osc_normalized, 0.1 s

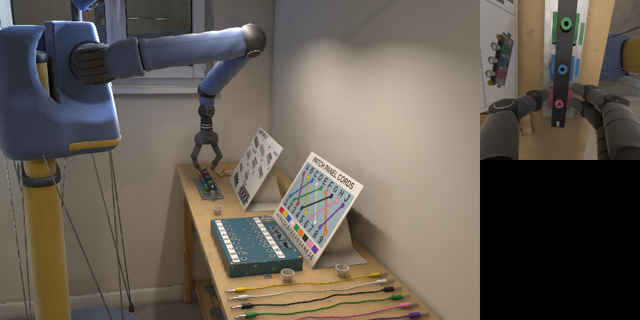R 587 -28 953, -1 -1 -100, -97 23 0, 36, tips 0 -29 176, 15 29 178, -15 29 178. Base. Camera -225 -1920 1566, 45 85 -27, 89 -46 2

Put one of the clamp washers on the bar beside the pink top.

[0.027, 0.023, 0.023, 0.000, 0.000, 0.000, 0.52, 0.000, 0.000, 0.000, 0.000, 0.000, 0.000, 0.000, 0.000, 0.000, 0.000, 0.000, 0.000]
